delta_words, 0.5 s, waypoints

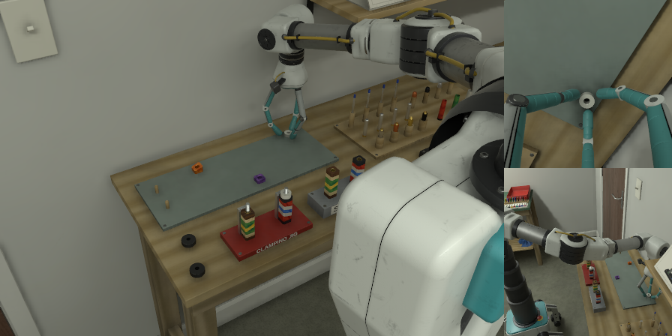R 87 735 1090, 0 100 0, -51 0 86, 28, tips 0 -20 200, 18 10 200, -18 10 200. Camera 748, -1 62 79, 100 1 0

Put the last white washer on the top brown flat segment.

R up 18 near 3 tipaway 0 close 24t500506499i493496499m507496499
